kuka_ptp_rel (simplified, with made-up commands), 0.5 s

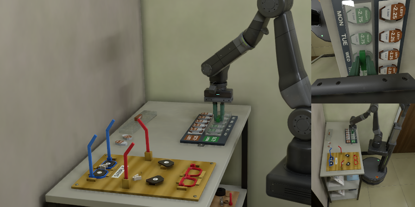R joints 1 24 103 0 53 -107, 450 -74 45, 0 0 -100, 96 27 0, 14. Torso joints 453. Base. Camera -450 1749 720, 53 -80 -29, -84 -54 -4

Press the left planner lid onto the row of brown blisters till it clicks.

PTP_REL {A1 -0.04, A2 -1.13, A3 -0.67, A4 0.00, A5 1.80, A6 0.04}
GRIP(40.2)
